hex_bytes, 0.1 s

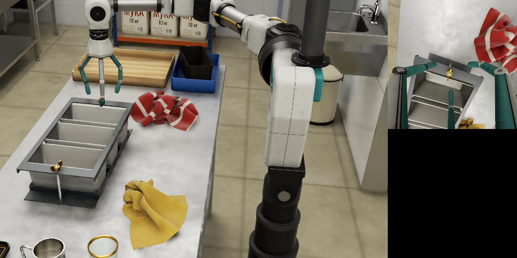R -280 791 1531, 0 100 0, 95 0 -33, 97, tips 0 -54 199, 46 26 200, -52 26 199. Base. Camera 926, 2 51 86, 100 -3 0

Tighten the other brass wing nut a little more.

7FF7F177681C8047F65158007E27FF81980C7FA7E98157FE800800800
